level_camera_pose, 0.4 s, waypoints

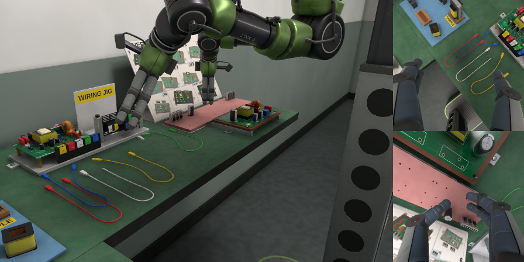R 46 326 1145, 1 100 -3, -3 -3 -100, 29, tips 0 -23 145, 12 23 147, -12 22 146. L -135 204 629, -48 87 -14, -18 6 98, 126, tips 0 75 145, 12 -74 147, -12 -74 147. Base. Camera 418, 1 37 93, 100 -1 0
R512582536501600497497497400029t500500500i500500500m500500500 L466551407452587486482506598126t500500500i500500500m500500500 B500500500

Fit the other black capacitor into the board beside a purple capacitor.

R496585546500600500488500401029
